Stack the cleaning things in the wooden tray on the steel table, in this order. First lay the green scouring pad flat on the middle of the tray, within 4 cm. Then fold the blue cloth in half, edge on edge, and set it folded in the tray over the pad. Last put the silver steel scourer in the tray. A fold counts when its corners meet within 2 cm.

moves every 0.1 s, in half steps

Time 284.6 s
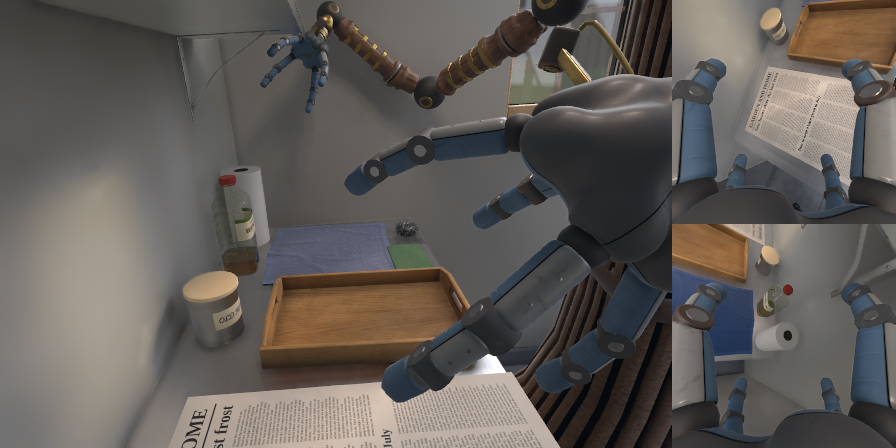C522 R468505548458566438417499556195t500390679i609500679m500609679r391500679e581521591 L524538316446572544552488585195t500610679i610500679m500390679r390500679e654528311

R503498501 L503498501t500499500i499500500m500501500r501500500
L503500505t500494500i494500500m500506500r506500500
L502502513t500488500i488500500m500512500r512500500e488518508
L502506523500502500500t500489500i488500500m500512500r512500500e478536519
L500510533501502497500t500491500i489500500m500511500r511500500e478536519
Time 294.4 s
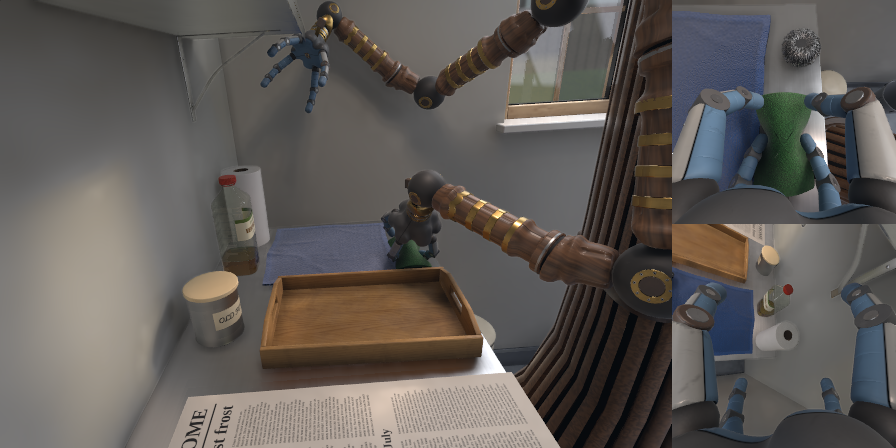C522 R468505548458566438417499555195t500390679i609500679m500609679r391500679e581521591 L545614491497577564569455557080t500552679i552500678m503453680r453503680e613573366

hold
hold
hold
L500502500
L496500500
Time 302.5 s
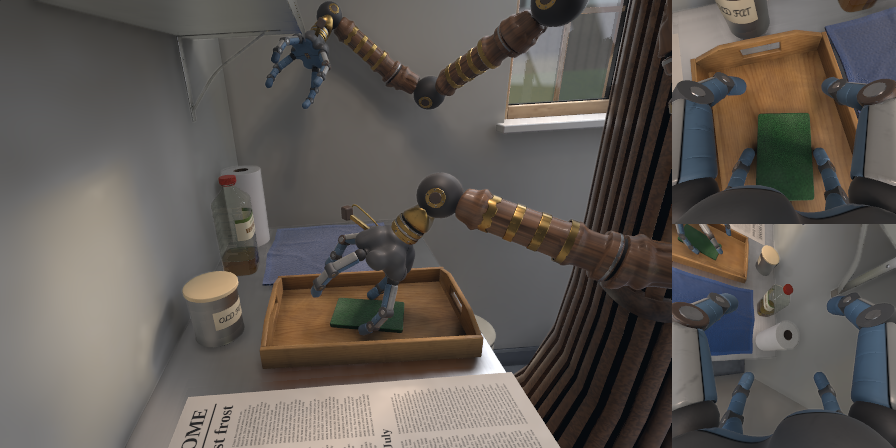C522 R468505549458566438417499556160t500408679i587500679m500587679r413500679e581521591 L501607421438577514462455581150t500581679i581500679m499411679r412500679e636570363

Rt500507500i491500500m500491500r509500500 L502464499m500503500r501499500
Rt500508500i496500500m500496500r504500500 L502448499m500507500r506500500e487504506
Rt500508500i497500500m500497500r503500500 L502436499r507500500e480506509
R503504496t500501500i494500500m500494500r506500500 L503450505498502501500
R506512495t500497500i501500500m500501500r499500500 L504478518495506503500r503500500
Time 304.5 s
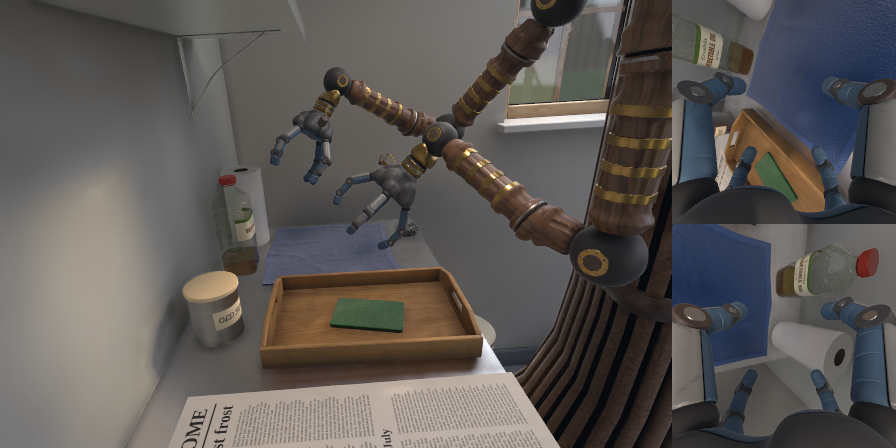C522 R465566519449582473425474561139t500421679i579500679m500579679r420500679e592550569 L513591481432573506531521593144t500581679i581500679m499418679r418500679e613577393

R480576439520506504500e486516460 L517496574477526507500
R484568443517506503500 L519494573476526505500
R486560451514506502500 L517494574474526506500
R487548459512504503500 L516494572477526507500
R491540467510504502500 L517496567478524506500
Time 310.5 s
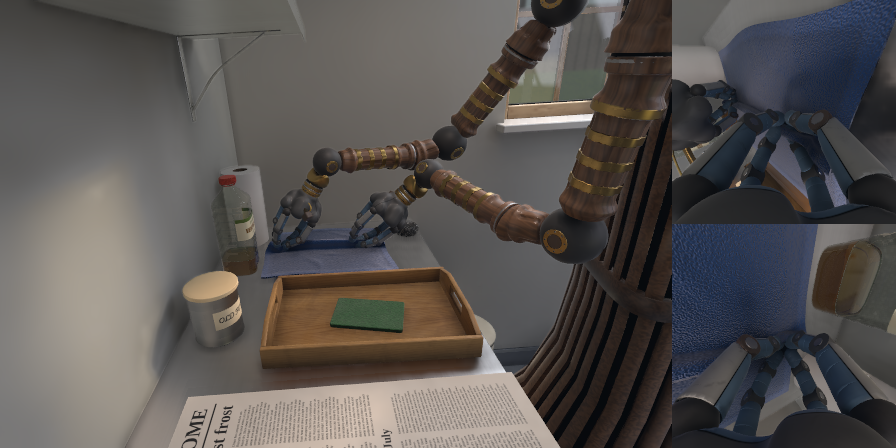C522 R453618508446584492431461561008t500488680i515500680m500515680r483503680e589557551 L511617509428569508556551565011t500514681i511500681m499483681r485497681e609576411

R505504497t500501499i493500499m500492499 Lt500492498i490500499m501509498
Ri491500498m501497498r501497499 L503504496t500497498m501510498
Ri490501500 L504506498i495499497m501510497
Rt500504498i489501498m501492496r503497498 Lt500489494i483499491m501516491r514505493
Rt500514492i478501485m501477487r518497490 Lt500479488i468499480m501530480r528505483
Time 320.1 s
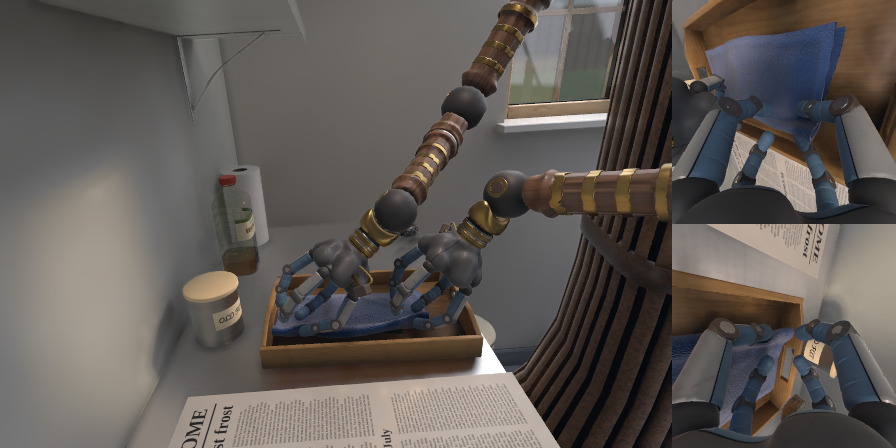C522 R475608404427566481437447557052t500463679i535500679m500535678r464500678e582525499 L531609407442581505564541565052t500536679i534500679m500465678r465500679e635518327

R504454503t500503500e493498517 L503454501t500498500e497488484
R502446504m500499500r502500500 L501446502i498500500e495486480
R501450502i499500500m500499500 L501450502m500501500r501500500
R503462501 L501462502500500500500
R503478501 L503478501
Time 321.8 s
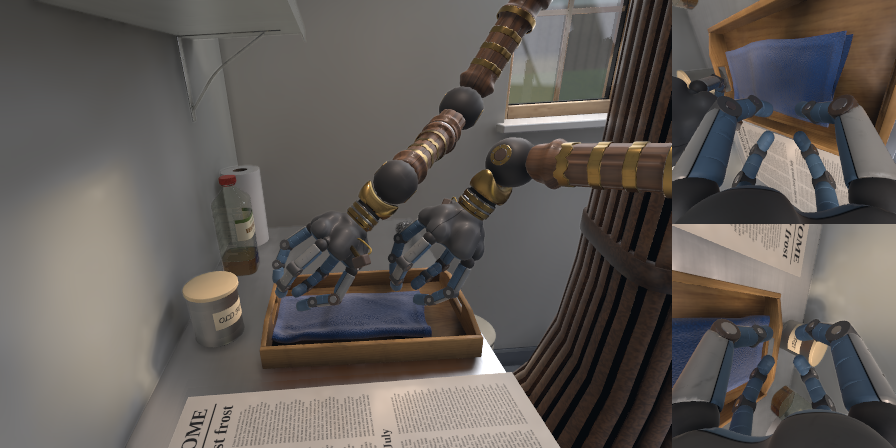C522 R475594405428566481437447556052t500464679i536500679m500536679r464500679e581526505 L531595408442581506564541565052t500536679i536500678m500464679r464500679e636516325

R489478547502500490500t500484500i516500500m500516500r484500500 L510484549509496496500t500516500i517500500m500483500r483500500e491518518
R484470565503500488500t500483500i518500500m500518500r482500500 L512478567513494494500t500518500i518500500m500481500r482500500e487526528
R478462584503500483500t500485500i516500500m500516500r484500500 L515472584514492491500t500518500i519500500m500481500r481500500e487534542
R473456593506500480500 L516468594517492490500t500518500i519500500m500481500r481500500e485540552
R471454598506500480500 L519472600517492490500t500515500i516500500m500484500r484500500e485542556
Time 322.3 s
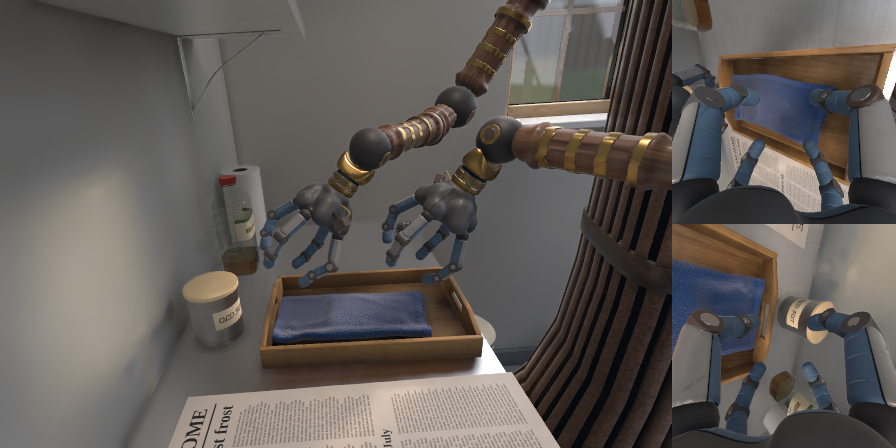C522 R470586424437576483430454555097t500441679i558500679m500558679r442500679e580526516 L534589427447584513562528573105t500563679i561500678m500438679r438500679e633523334

R473456597505500478500 L519478600518492491500e484540561
R474456594507502477500 L519486600520492491500e484538563
R473454593508502479500 L519494600519492489500e483536566
R475460587506500480500 L519500600519492489500e481534567
R479464577505500482500 L518504602519492489500r499500500e483530566
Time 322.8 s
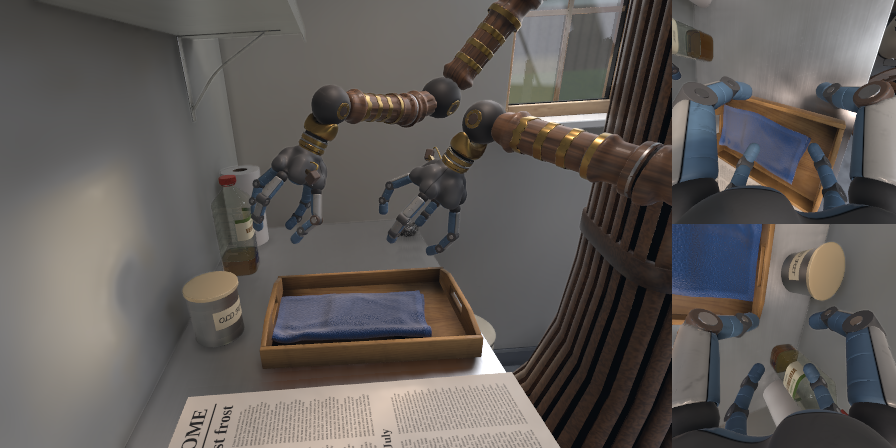C522 R462575449453587488422465553100t500440679i560500679m500560679r440500679e573520528 L539586454454585524557508582124t500572679i571500678m500428679r429500679e628533351

R485472558503500488500 L520506603519492489500e483528566
R490480540502500490500 L519504601520492491500e482524564
R497490521 L519504601520492491500e481522562
L519504601520492491500e481518562
L519504600519492489500e480516560
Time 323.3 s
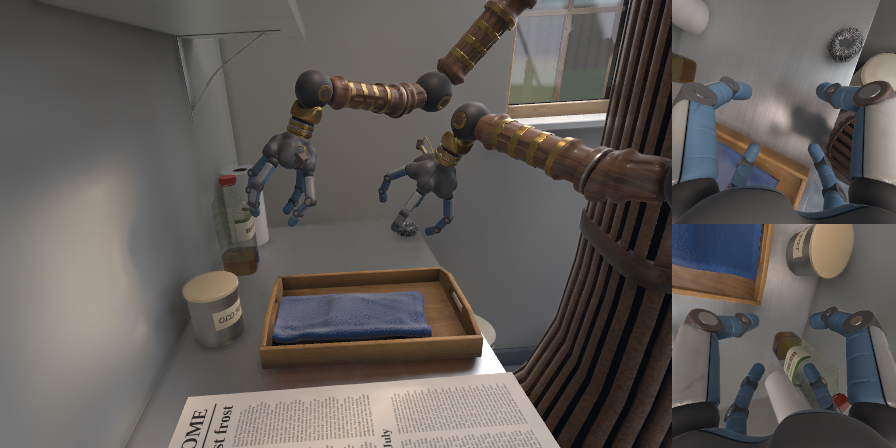C522 R460571458459591489420471552100t500440679i560500679m500560679r440500679e570516531 L543588483460584535550488586124t500572679i571500678m500428679r428500679e624540368

L519504600521492488500e480514560
L518506602522492490500e480512560
L518506602520492491500e480510560
L519504601520492491500
L520504599520492491500
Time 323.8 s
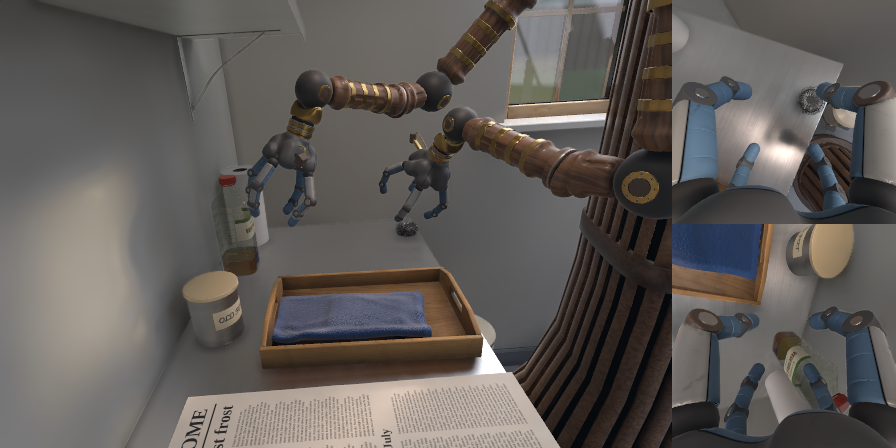C522 R460572458459591489420470552100t500440679i560500679m500560679r440500679e570516531 L547589509464581546541469586124t500572679i571500678m500428679r428500679e618543385

L517504587518492491500
L515504573516494492500
L511502552511498495500
R502498499 L508502531507498497500
L505500515
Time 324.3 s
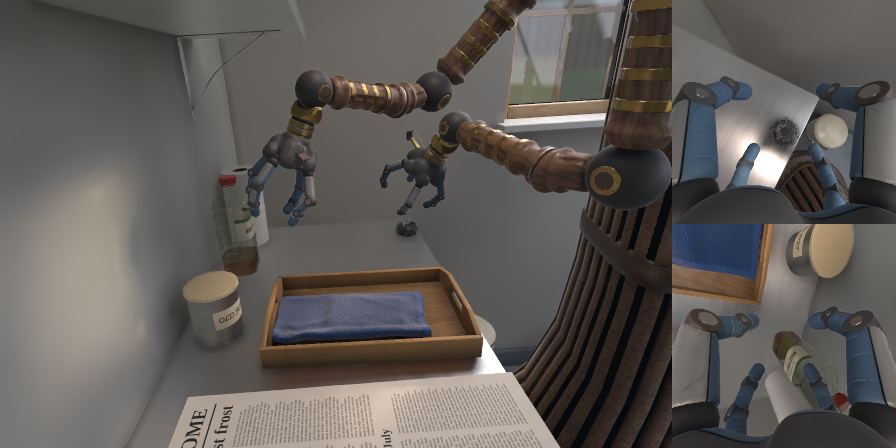C522 R460571458459591489420470552100t500440679i560500679m500560679r440500679e570516531 L551590529467577555534456583124t500572679i571500678m500428679r428500679e615543395

hold
hold
hold
hold
hold
L501498497
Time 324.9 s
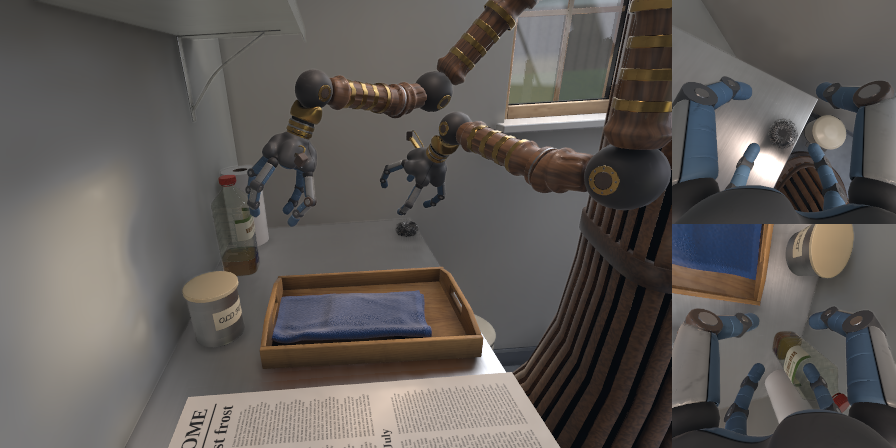C522 R460571458459591489420470552100t500440679i560500679m500560679r440500679e570516531 L551590530467576555533454583124t500572679i571500678m500428679r428500679e615544396

hold
R501500497
hold
R504498498
hold
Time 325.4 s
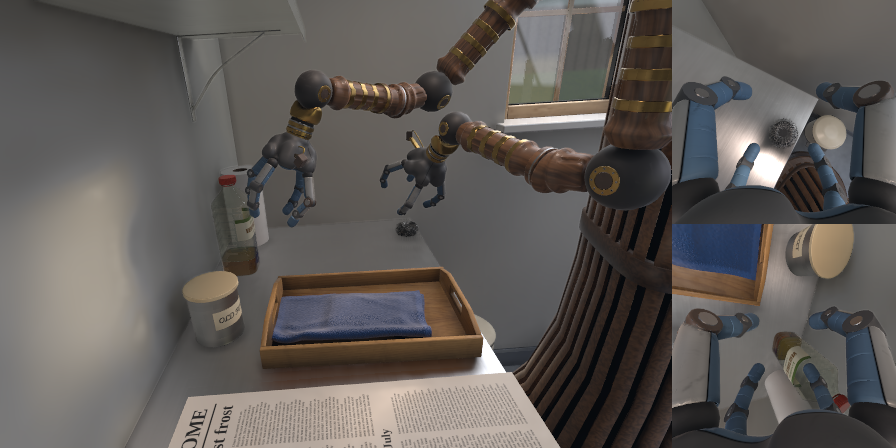C522 R460572458459591489420470552100t500440679i560500679m500560679r440500679e569516531 L551590530467576555533454583124t500572679i571500678m500428679r428500679e615544395

L502504499
L500514504
L494530512
L491548518
L490556520
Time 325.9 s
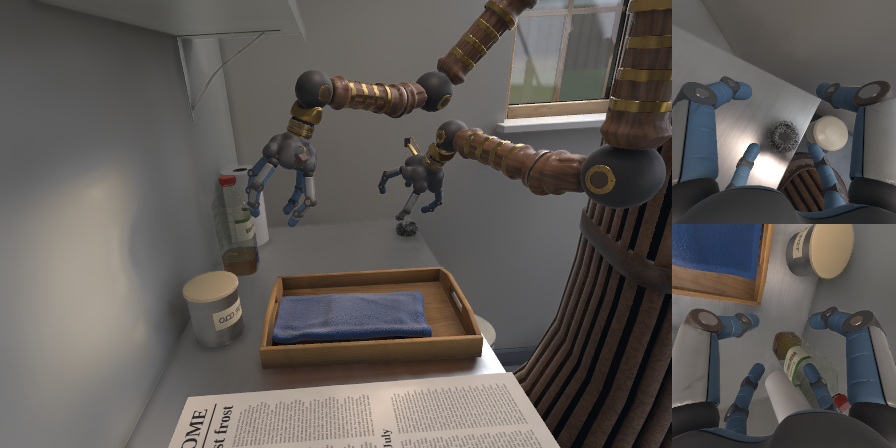C522 R460572458459591489420470552100t500440679i560500679m500560679r440500679e569516531 L549597532467577555533454583124t500572679i571500678m500428679r428500679e614543398

L493554517
L496548511
L500538504
L500526500
L502516499
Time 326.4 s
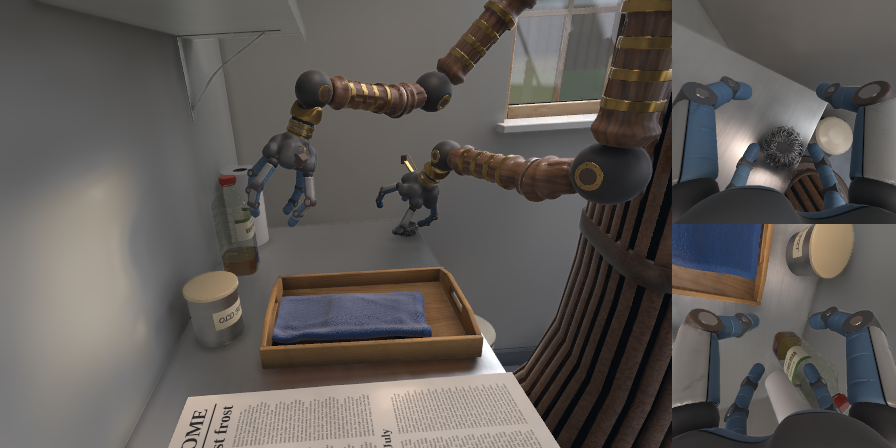C522 R460572458459591489420470552100t500440679i560500679m500560679r440500679e570516531 L548609535467576555533454583124t500572679i571500678m500428679r428500679e613543401

R502498499 L504510498
hold
hold
hold
L503502496t500494500i494500500m500506500r506500500
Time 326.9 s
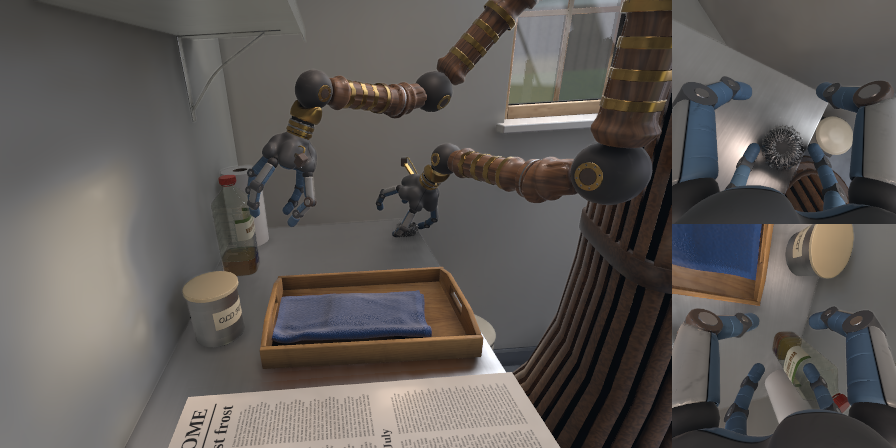C522 R460572458459591489420470552100t500440679i560500679m500560679r440500679e569516531 L548611535467576555533454583124t500572679i571500678m500428679r428500679e613543401

L506504493t500489500i489500500m500511500r511500500
L506506490t500488500i488500500m500512500r512500500
L506504493t500488500i488500500m500512500r512500500
L506504493t500488500i488500500m500512500r512500500
L506504493t500488500i488500500m500512500r512500500
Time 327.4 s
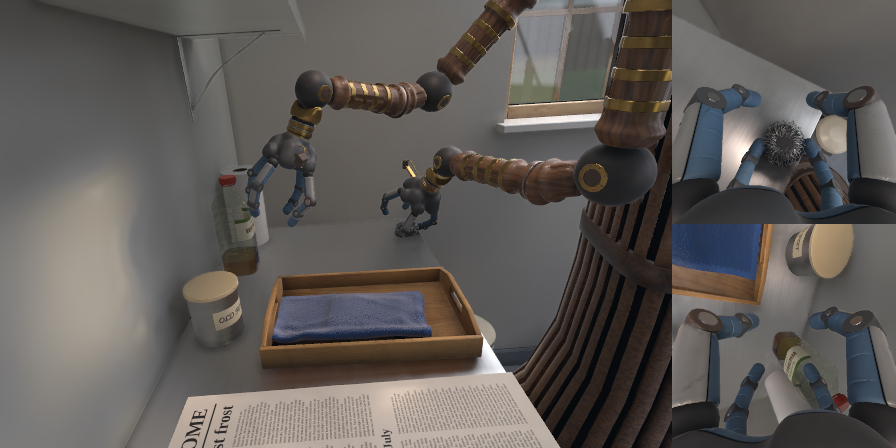C522 R460572458459591489420470552100t500440679i560500679m500560679r440500679e569516531 L549612534467576555533454583093t500556679i556500679m500443679r443500679e613543400

L506506493t500488500i489500500m500512500r512500500
L506506493t500488500i489500500m500512500r512500500
L506504493t500497499i497500499m499504499r505499499
L506504493t500489496i484500495m499518494r518499494
L505504496t500498500i497500500m499505499r505499499
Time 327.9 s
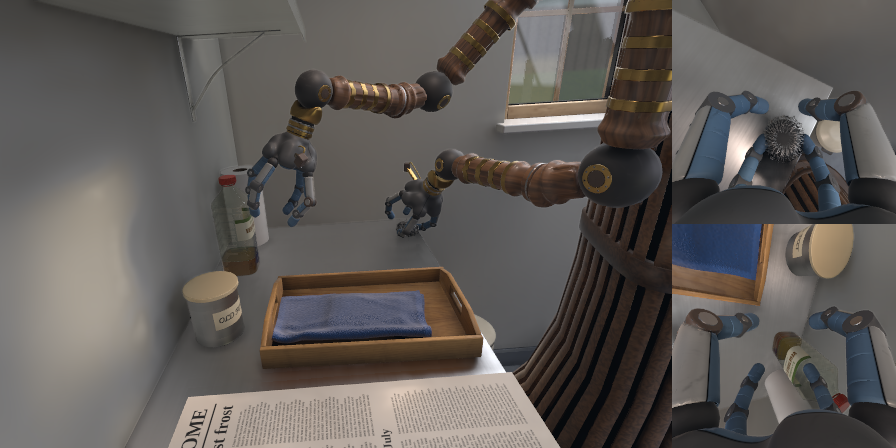C522 R460572458459591489420470552100t500440679i560500679m500560679r440500679e569516531 L550614532467577555533454583066t500541678i543500677m501456678r456501678e614543398

L503502496m499503501
Lt500501501i500500501m498502500r502498500
Lt500489496i484500494m498518493r518498493
Lt500499500i499500500m498503499r502498500
Lt500494498i492500498m498511497r510498497
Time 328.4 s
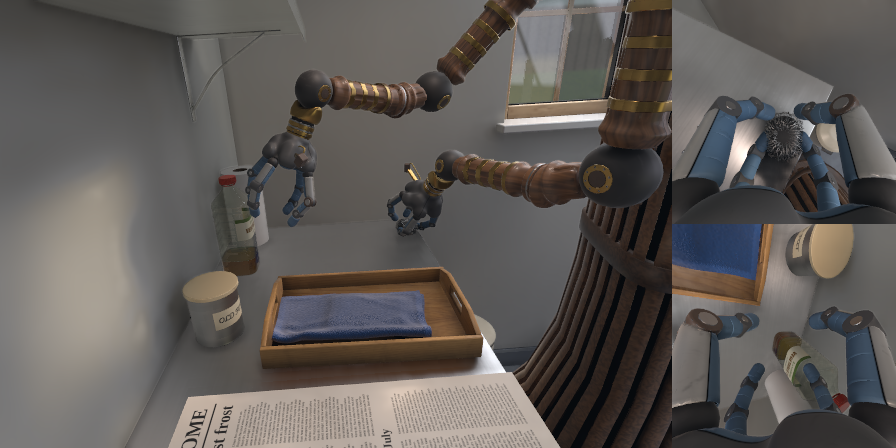C522 R460572458459591489420470552100t500440679i560500679m500560679r440500679e569516531 L550614531467577555533454583048t500533676i531500675m503465676r465503676e614543398

L502490499t500507503i509500504m497495503r495497503
L502480499m496496502r496497502
L504464498m495495503r495496503
L504452498m496498501
L503440501m497500500r501496500
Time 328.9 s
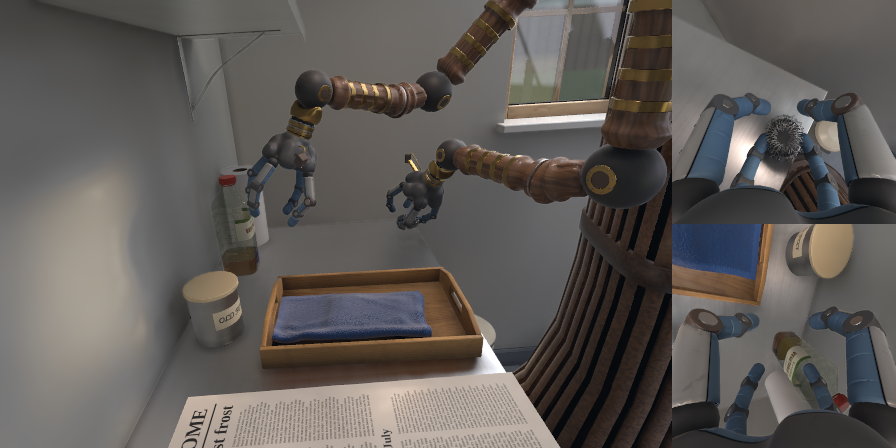C522 R460572458459591489420470552100t500440679i560500679m500560679r440500679e569516531 L550607531467576555533454583063t500540679i539500679m500457680r456501681e615543397

L501438502m497502499r503497499
L500448500m498504499r504497498
L502464499r505498498
L502482499m498505498
Lm498506498r505498498
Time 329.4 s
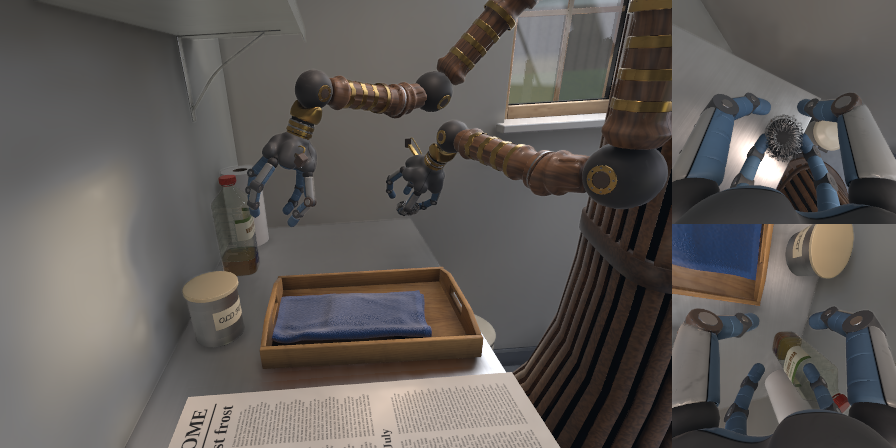C522 R460572458459591489420470552100t500440679i560500679m500560679r440500679e569516531 L550596531467577555533454583063t500540679i539500679m500457680r458500680e615543397

L503498501
Lm498506498r505498498
hold
Lr505498499
Lm498505498
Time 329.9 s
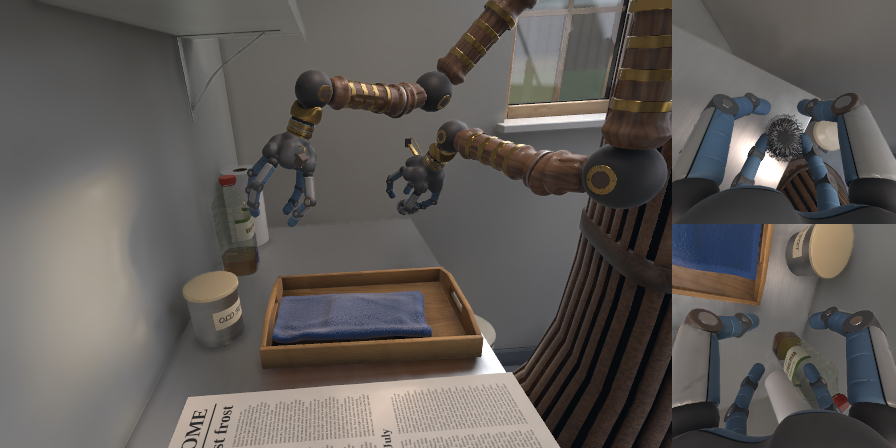C522 R460572458459591489420470552100t500440679i560500679m500560679r440500679e569516531 L550596532467577555533454583061t500540679i539500679m500460679r460500679e615543397

L498498492
L495498480500498500500
L486496462500492500500r504498499
L480494443500488500500m498504499
L471492425500486500500e510498455
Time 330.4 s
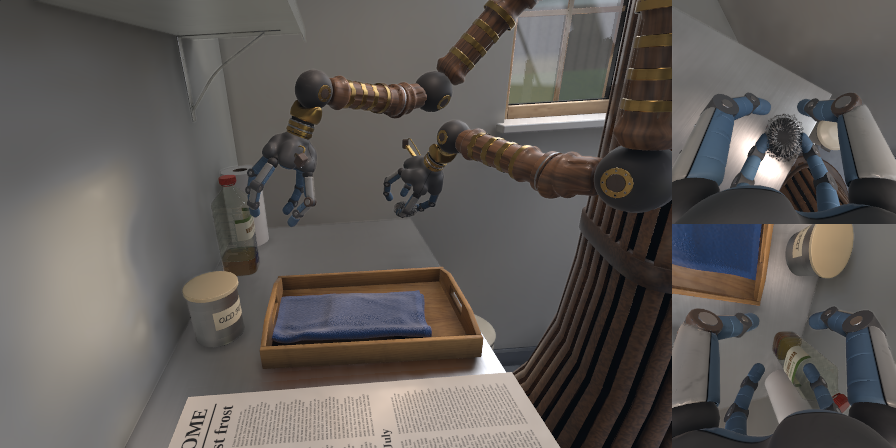C522 R460572458459591489420470552100t500440679i560500679m500560679r440500679e569516531 L547595524464577554529454584060t500540679i539500679m500460678r460500679e617543392

L467492412499484498500e513496447
L464490406499482498500e517496448
L463490403498480501500
L463492404498482501500
L464492406500482500500m498504499
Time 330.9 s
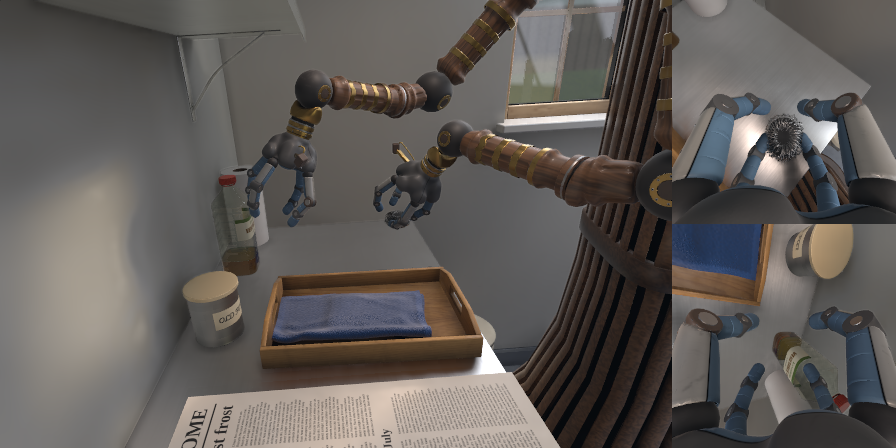C522 R460572458459591489420470552100t500440679i560500679m500560679r440500679e569516531 L536592495457577546513455588060t500540679i539500679m500461678r460500679e622542377

L464492406500482500500
L463492404498480501500e520490462
L464496406497480499500e519488465
L464500406497482499500m498503499r504498498e520488468
L464504406498482501500m498503500e522490472
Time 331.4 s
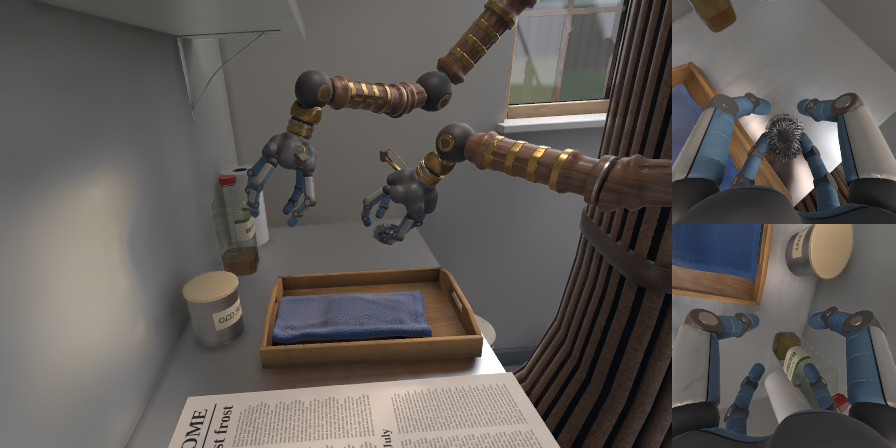C522 R460572458459591489420470552100t500440679i560500679m500560679r440500679e569516531 L525592469450578537497455589059t500540679i539500679m500461679r461500679e629538366

L466506405498482501500e521490474
L464506406500482500500r503498499e520490477
L464508406500482500500e518490482
L466510405497482499500e517492485
L466510410497484499500m498504498r502497500e513494490
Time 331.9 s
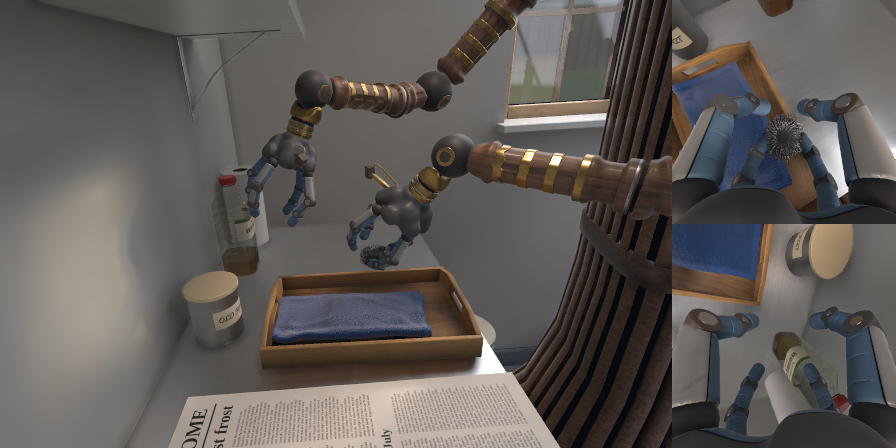C522 R460572457459591489420470552100t500440679i560500679m500560679r440500679e569516531 L514594442445579528481456588060t500540679i539500679m500460680r461500678e635535359

L469518415498486501500e511496490
L472526423498488501500e507496492
L475532434498490501500e503498496
L481538447e499498498
L488536461500498500500m497502499e497500499
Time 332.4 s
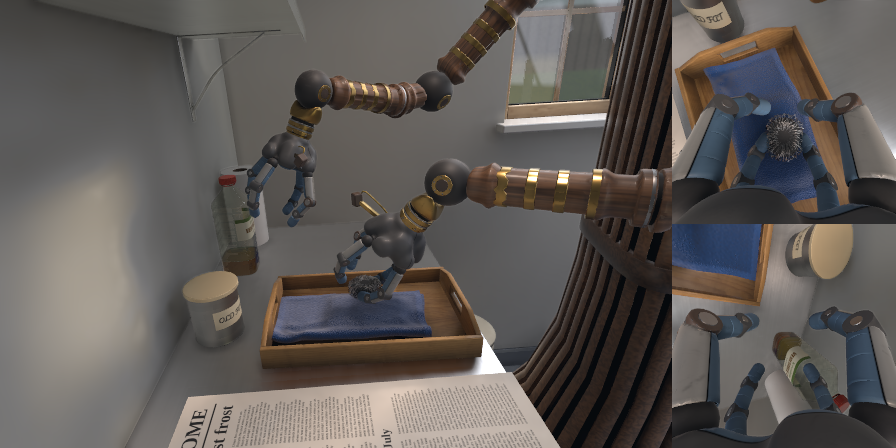C522 R460572457459591489420470552100t500440679i560500679m500560679r440500679e569516531 L507602425443579523475456586059t500540679i539500679m500461679r460500679e637534356

L492530475500498500500e496502500
L497522488
L500512496
L503504501
hold
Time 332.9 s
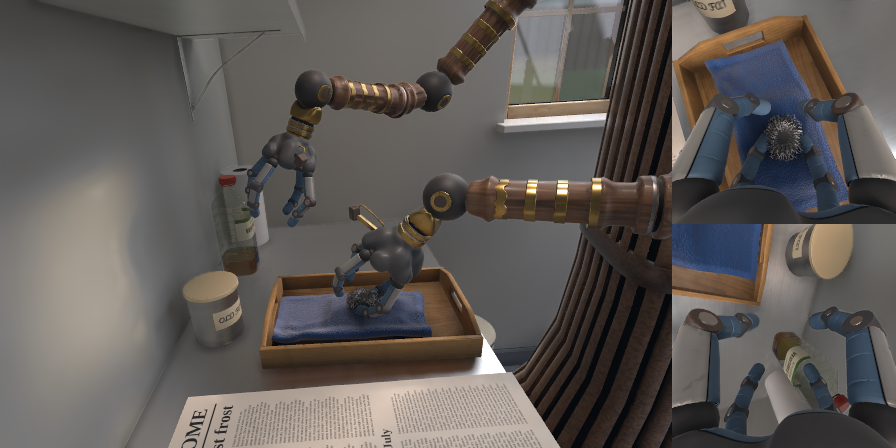C522 R460572457459591489420470552100t500440679i560500679m500560679r440500679e569516531 L506607421443579523474456586060t500540679i539500679m500460679r460500679e637534356

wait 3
Lm497504499r503497498
L502498504
hold
hold
L502496504t500501500i501500500m498503499r503498499
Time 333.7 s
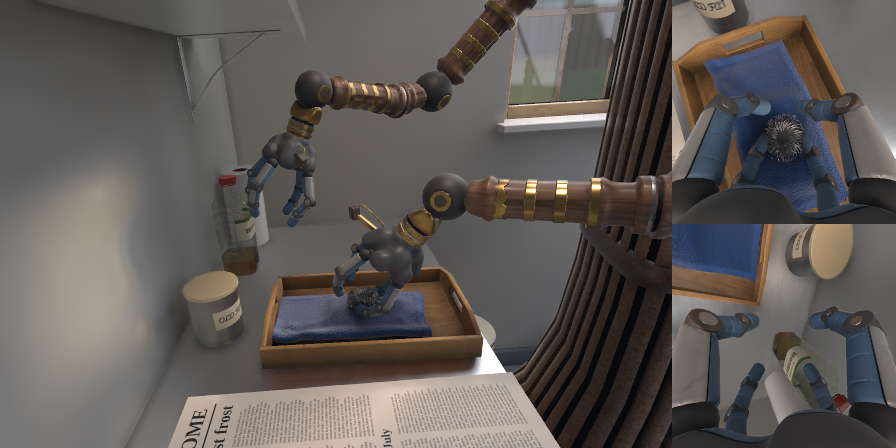C522 R460572457459591489420470552100t500440679i560500679m500560679r440500679e569516531 L506607421443579523474456586060t500540679i539500679m500460679r460500678e637534356

L495492504t500506500i507500500m498497499r497498500
L490486507t500512500i512500500m498489499r489498500
L490486507t500516500i516500500m498482499r482498500
L492488506t500517500i518500500m498476498r476498499
L495490504t500514500i515500500m499477498r477499498
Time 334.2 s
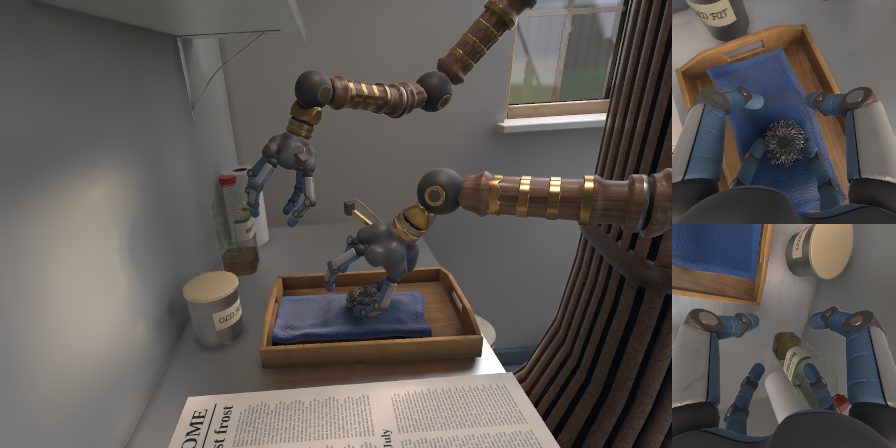C522 R460572457459591489420470552100t500440679i560500679m500560679r440500679e569516531 L503605422443579523474456586094t500556679i555500679m498443678r443498678e635535358

L499492503m501489500r489501500
L501490502m502499501r499502501
L501484502m502504502r504502501
L503472501
L504460500e498498492
